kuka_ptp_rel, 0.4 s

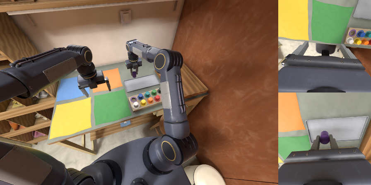R joints -3 53 3 53 -23 77 11, 630 -198 118, 0 0 -100, -1 -100 0, 31. L joints -33 26 -6 89 -16 75 33, 441 67 228, 0 0 -100, 0 -100 0, 110. Torso joints 468. Base. Camera 44 -26 673, 57 -21 -80, -34 -94 0

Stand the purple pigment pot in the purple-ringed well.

R: PTP_REL {A1 -2.08, A2 -10.82, A3 1.87, A4 20.57, A5 -1.72, A6 -7.49, A7 7.83}
R: GRIP(27.5)
L: PTP_REL {A1 0.08, A2 0.11, A3 -0.02, A4 0.15, A5 0.00, A6 -0.27, A7 -0.02}
SET_torso({t1 1.5})
